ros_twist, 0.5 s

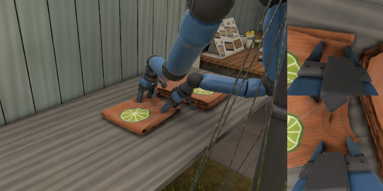R 430 -90 26, 58 3 -81, 0 -100 -3, 73. L 602 -89 23, 28 3 -96, 0 -100 -4, 73. Base. Camera -303 861 652, 63 -65 -42, -72 -69 0

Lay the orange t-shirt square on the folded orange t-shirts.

right_twist: {linear: {x: -0.001, y: 0.009, z: 0.000}, angular: {x: 0.00, y: 0.00, z: 0.00}}
right_gripper: {position: 0.063}
left_twist: {linear: {x: 0.000, y: 0.010, z: -0.002}, angular: {x: 0.00, y: 0.00, z: 0.00}}
left_gripper: {position: 0.053}
cmd_vel: {linear: {x: 0.000, y: 0.000}, angular: {z: 0.000}}
